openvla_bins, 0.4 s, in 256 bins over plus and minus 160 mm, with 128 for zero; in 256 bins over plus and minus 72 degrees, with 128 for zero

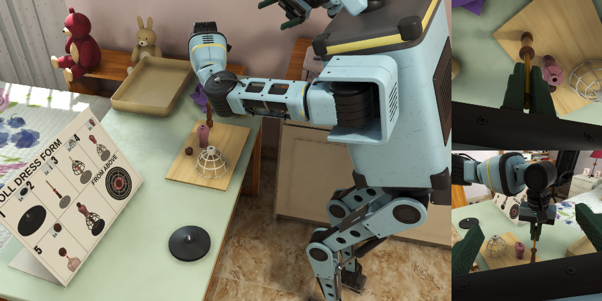R 156 -447 1481, -81 44 -38, -58 -70 41, 110. L -62 -212 1540, 1 75 66, 41 60 -69, 7. Base. Camera 1040, -2 -75 -66

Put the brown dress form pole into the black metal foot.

128 128 128 128 128 128 255 128 120 122 128 128 128 0 128 128 128
